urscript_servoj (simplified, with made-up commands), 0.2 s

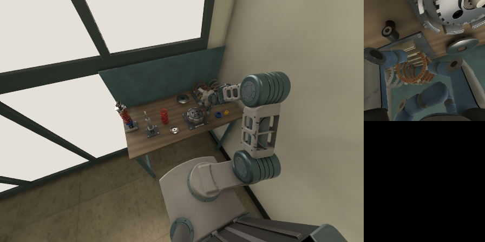R joints 102 -89 28 117 -1 -12 -33, 555 -272 120, 72 -14 -68, 67 41 62, 93, tips 0 -54 157, 22 0 158, 0 58 157, 24 0 98. Torso joints 572. Base. Camera 8 134 749, 54 -23 -81, -39 -92 0
servoj([1.7728, -1.5594, 0.4887, 2.0413, -0.0160, -0.2068, -0.5732])
rq_move(108)
set_thumb([0.000, -0.054, 0.157])
set_index([0.022, 0.000, 0.158])
set_middle([0.000, 0.058, 0.157])
set_ring([0.024, 0.000, 0.098])
set_torso([0.572])
set_base([0.000, 0.000, 0.0000])

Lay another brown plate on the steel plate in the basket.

servoj([1.7558, -1.5145, 0.5645, 2.0045, -0.0084, -0.2934, -1.0539])
set_middle([0.000, 0.057, 0.157])
set_ring([0.023, 0.000, 0.099])
set_base([0.000, 0.000, 0.0006])
